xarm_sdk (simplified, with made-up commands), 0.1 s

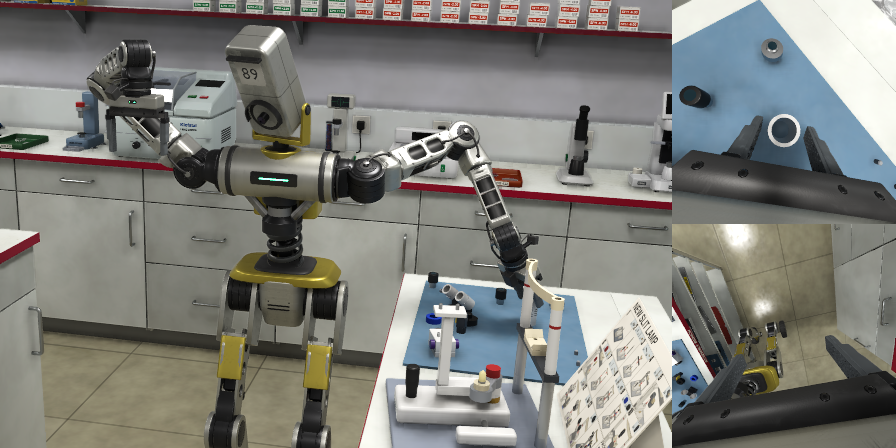R 301 -269 483, 0 0 -100, 0 -100 0, 110. L -59 660 80, -31 39 -87, 78 62 -1, 58. Base. Camera 2011 453 846, -95 -15 -28, -16 99 4
right.set_servo_cartesian([300.8, -268.9, 482.9, -179.9, 0.0, 0.0])
right.set_gripper_position(850)
left.set_servo_cartesian([-58.9, 660.5, 80.4, -179.6, -30.0, 128.2])
left.set_gripper_position(448)
base.move(0.0, 0.0, 0.0)

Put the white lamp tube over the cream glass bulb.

right.set_servo_cartesian([300.8, -268.9, 482.8, -179.9, 0.0, 0.0])
left.set_servo_cartesian([-58.4, 660.2, 68.4, -179.7, -30.0, 128.2])
base.move(-0.1, 0.0, 0.0)
